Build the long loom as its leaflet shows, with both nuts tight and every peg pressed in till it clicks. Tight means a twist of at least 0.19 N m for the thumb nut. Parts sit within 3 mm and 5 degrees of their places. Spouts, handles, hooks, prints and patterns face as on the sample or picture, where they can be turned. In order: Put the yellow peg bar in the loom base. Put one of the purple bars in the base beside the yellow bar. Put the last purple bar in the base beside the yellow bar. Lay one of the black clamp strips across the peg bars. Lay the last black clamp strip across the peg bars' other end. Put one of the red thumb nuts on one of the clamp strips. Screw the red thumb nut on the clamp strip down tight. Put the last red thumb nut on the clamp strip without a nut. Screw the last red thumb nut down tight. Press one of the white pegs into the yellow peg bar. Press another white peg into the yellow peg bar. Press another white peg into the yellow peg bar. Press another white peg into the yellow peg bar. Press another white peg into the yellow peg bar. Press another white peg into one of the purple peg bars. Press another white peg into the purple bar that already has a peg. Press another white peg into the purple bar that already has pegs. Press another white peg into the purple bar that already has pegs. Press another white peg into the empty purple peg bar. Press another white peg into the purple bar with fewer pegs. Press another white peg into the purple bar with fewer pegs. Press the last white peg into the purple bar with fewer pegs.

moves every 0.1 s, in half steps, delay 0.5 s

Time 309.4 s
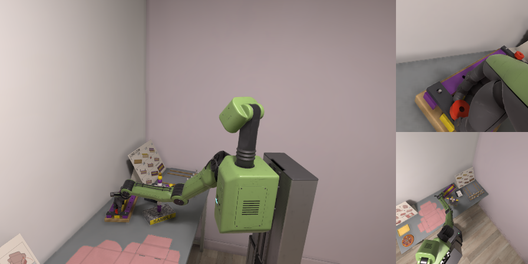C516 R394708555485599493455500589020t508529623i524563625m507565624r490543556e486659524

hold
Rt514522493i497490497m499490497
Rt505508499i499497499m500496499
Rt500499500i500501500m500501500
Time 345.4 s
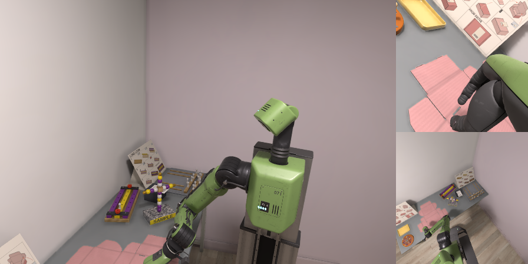C516 R470696424500600500402500481009t515529624i515564625m506544574r490541566e496667501

B496499502
B491499500
B483499499
B475500498
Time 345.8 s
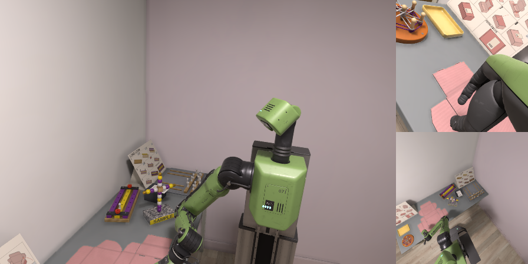C516 R476696417500600500404500472009t515529624i515564625m506544574r490541566e494667496

B469500496
B463500496
B457500497
B451500497
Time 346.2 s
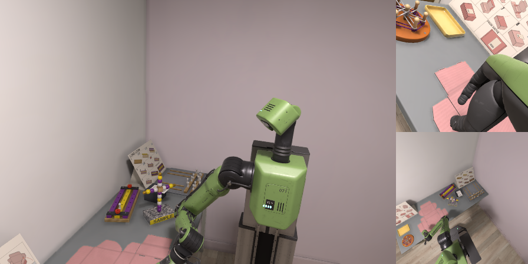C516 R477697417500600500404500471009t515529624i515564625m506544574r490541566e494667497

B446500497
B441500498
B438500498
B435500498
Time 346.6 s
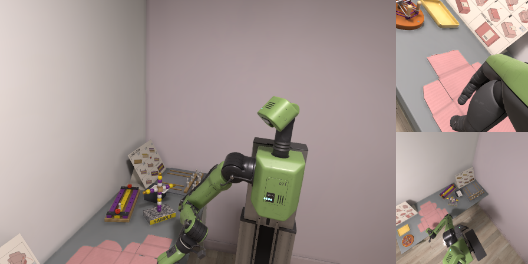C516 R482696432500600500404500471009t515529624i515564625m506544574r490541566e498667509

B432501497
B431501498
B429501500
B429501501
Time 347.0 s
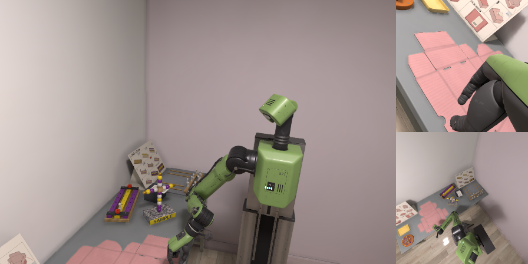C516 R490696456500600500404500471009t515529624i515564625m506544574r490541566e505667532

B429501500
B431500501
B432500502
B435500501
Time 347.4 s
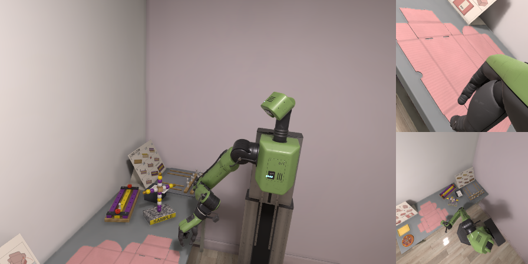C516 R497696481500600500404500471009t515529624i515564625m506544574r490541566e515667560

R500500500 B438500500
B442500500
B446500500
B451500500
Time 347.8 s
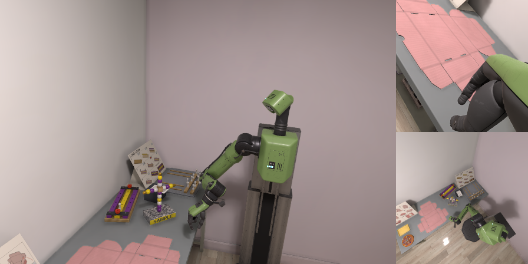C516 R509696514500600500404500471009t515529624i515564625m506544574r490541566e525667590

B457500500
B463500500
B470500500
B476500500
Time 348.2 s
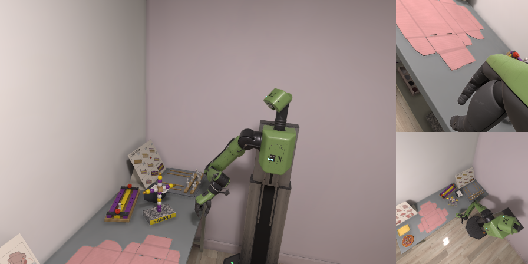C516 R517696540500600500404500471009t515529624i515564625m506544574r490541566e533667616

B483500500
B490500500
hold
B502500496
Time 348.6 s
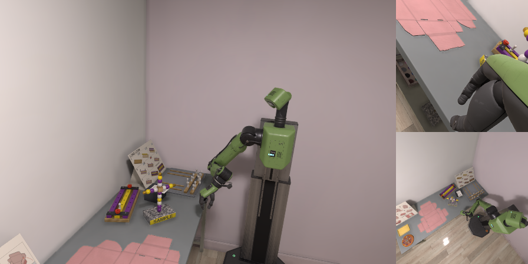C516 R523696557500600500404500471009t515529624i515564625m506544574r490541566e539667635

B505500488
B507500479
R500500502500502500500 B509500472
B511500465
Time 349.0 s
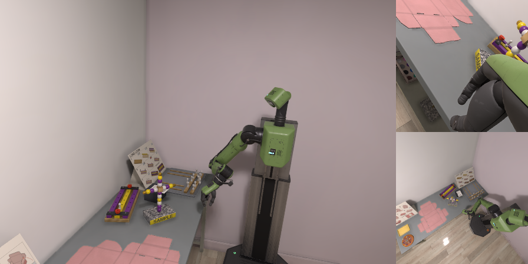C516 R525696564500600500404500471009t515529624i515564625m506544574r490541566e542667643

B513500457
B516500450
R500500500 B518500444
B520499437
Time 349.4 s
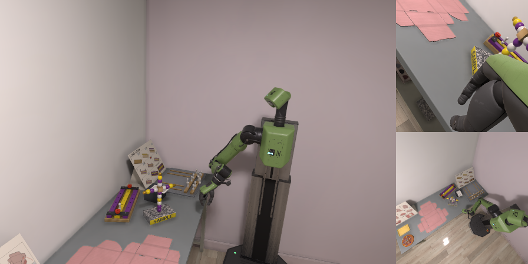C516 R521696566500600500403500476009t515529624i515564625m506544574r490541566e542667644

B521499432
R500500502 B522499429
B523499426
B525498421
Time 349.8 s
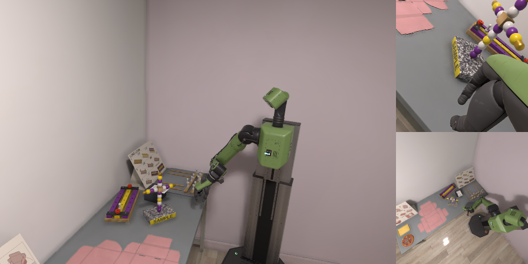C516 R514696575500600500401500488009t515529624i515564625m506544574r490541566e544667650

B526498418
B526498418
B526498418
B526498418
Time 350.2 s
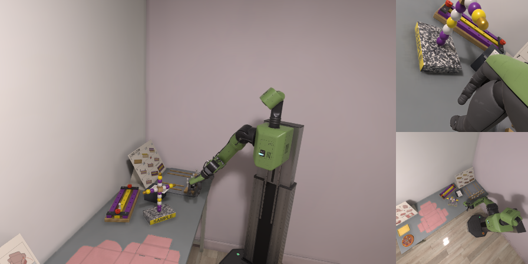C516 R503696593500600500401500511009t515529624i515564625m506544574r490541566e549667659

B525498419
B525498421
B524498424
B523498427
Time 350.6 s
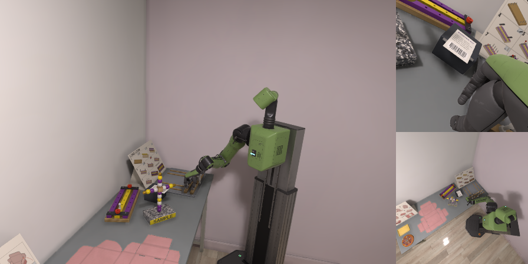C516 R496696615500600500406500535009t515529624i515564625m506544574r490541566e556667668

B522498431
B521498436
B519499442
B517499448
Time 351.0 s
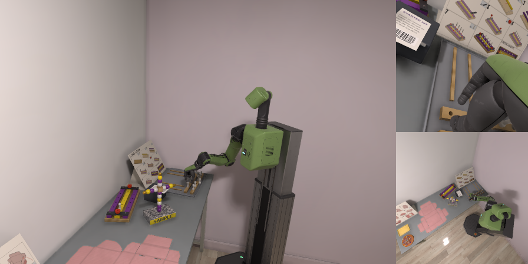C516 R495696639500600500418500557009t515529624i515564625m506544574r490541566e566667674

B515499453
B513499459
B510499467
B508499474
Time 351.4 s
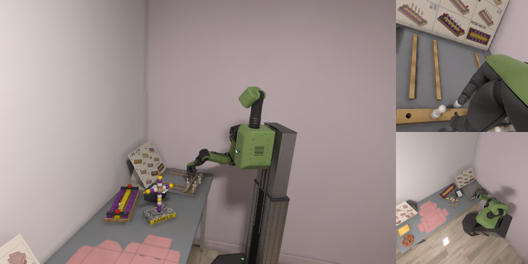C516 R499696658500600500432500573009t515529624i515564625m506544574r490541566e576667678

R498498499 B506499482
B503499490
hold
R501500498
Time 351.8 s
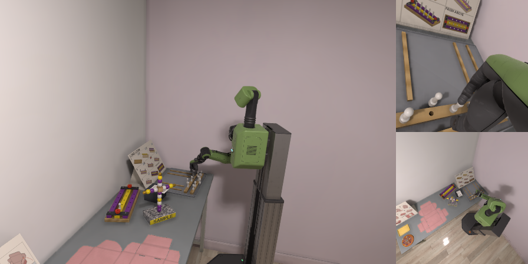C516 R503696670500600500442500582009t515529624i515564625m506544574r490541566e583667680

hold
hold
hold
B500500500 E506500
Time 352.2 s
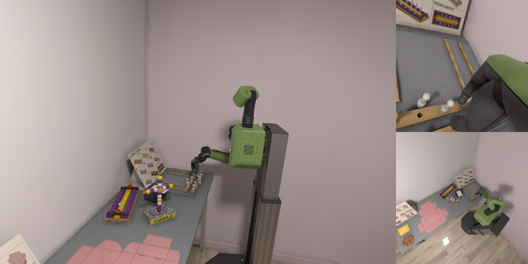C516 R505696674500600500446500584009t515529624i515564625m506544574r490541566e586667680

E526500
E557500
E587500
E604500
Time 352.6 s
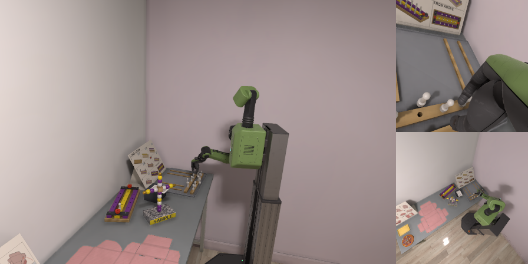C516 R505696674500600500446500584009t515529624i515564625m506544574r490541566e586667680

E602500
E579500
hold
hold
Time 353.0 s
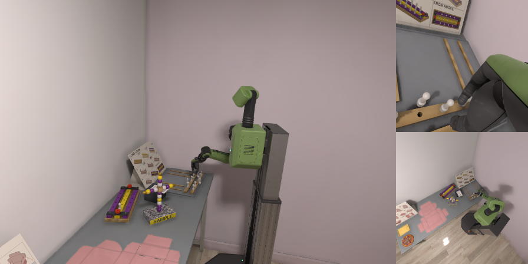C516 R505696674500600500446500584009t515529624i515564625m506544574r490541566e586667680

hold
hold
hold
hold
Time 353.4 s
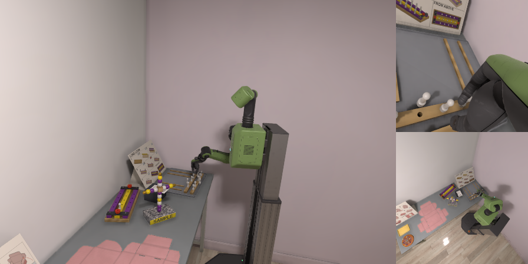C516 R505696674500600500446500584009t515529624i515564625m506544574r490541566e586667680

hold
R486506499500494500500
R467514497500488500500
R451524497500480500500
R441530495500476500500
R452530496500480500500
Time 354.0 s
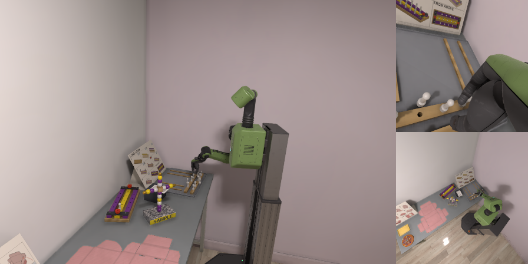C516 R505696674500600500446500584009t515529624i515564625m506544574r490541566e586667680

R471524497501486502500
R488514499501492502500
R497504499
hold
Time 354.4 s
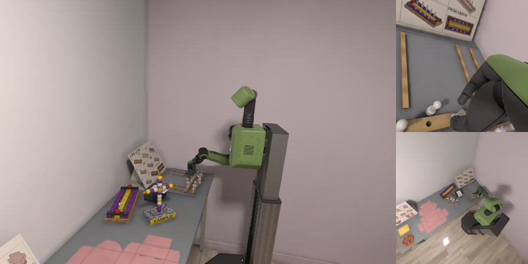C516 R497700673500600500437500577009t515529624i515564625m506544574r490541566e583670676

hold
hold
hold
R499500498500500500500
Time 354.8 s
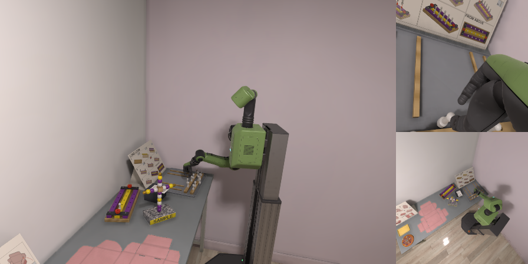C516 R491705673500600500430500571009t515529624i515564625m506544574r490541566e580673672

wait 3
R505508497500496500500
R508518494500492500500
R506530494500490500500
R503536496500488500500t500503500i500496500
R501534497500490500500t500504500i500495500
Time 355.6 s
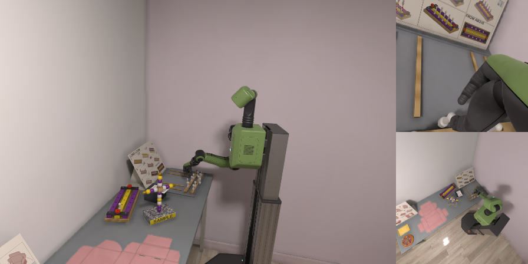C516 R491705673500600500430500571009t515529624i515564625m506544574r490541566e580673672

R500524500500494500500t500504500i500495500
R500512500500496500500t500504500i500495500
R500504500t500504500i500495500
Ri501494500
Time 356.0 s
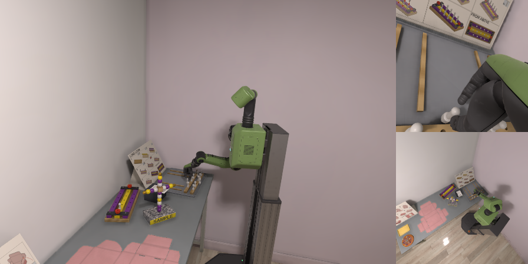C516 R492709672500600500426500568009t515529624i515564625m506544574r490541566e582673672

Rt501500500i500498500
Rt501504499i501495498
R500500500t501509497i501491496m500500497r500500497
Rt501512496i502489495
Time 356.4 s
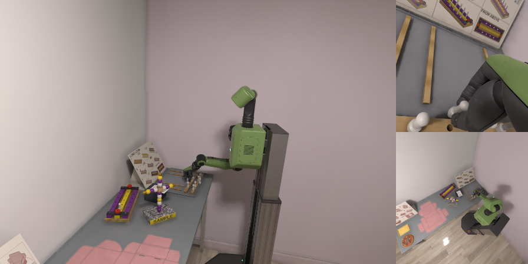C516 R492714672500600500423500563003t515534624i516559626m506544574r490541566e584673670

Ri502490496m500500497r500500497
R500498500i502490496m500500497r500500497
R500488500500504500500m500500497
R500474500500508500500m500500497r500500497
